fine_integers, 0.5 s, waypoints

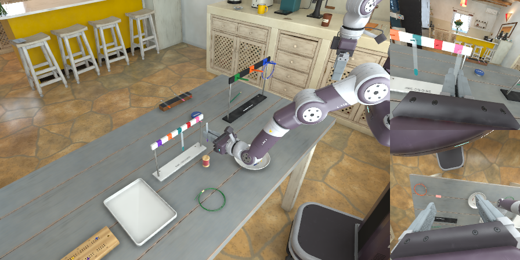R 286 27 403, 0 0 -100, 0 100 0, 94. L 696 250 129, 95 -30 -9, -30 -95 3, 9. Base. Camera 353 1017 812, 36 -70 -62, -89 -45 -2
28579,2703,40277,2,-31399,20,9400,69595,24976,12921,21429,-2983,19499,918,0,0,0

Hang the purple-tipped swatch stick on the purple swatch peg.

28553,2608,40283,2,-31402,7,9400,69570,24881,12962,21436,-3013,19511,673,1640,6888,19
